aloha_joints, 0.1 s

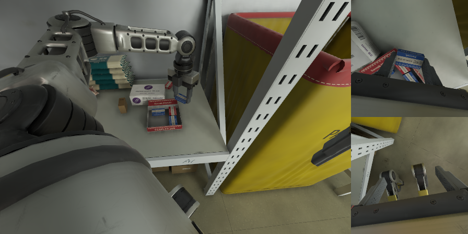R joints 110 33 -83 117 -67 98 -94, 330 -87 728, 0 0 -100, 0 -100 0, 110. L joints 105 70 -111 101 94 -82 38, 426 367 578, 1 0 -100, 13 -99 0, 55. Torso joints 46. Base. Head 47 46. Camera 95 59 921, 48 51 -72, 73 -69 0
[1.833, 1.219, -1.937, 1.771, 1.632, -1.431, 0.667, 0.50, 1.912, 0.583, -1.448, 2.044, -1.171, 1.710, -1.635, 1.00, 0.046, 0.000, 0.000, 0.000, 0.814, 0.799]

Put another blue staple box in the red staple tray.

[1.842, 1.302, -1.932, 1.862, 1.616, -1.452, 0.836, 0.47, 1.912, 0.583, -1.448, 2.044, -1.172, 1.710, -1.635, 1.00, 0.046, 0.000, 0.000, 0.000, 0.813, 0.799]
